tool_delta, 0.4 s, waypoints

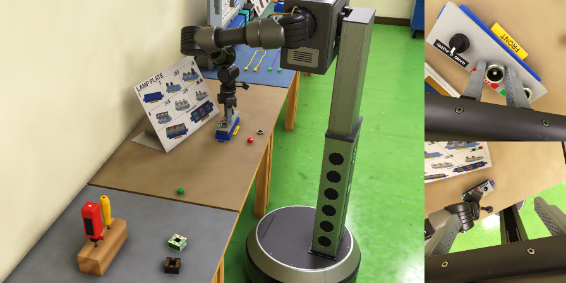R 51 664 2183, 0 100 0, 53 0 85, 110. L 64 1103 2018, 0 100 0, 22 0 -97, 29. Base. Camera 1166, 0 52 85, 100 0 0

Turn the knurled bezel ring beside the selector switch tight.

R501499500 L498499501500499604471 B500500500
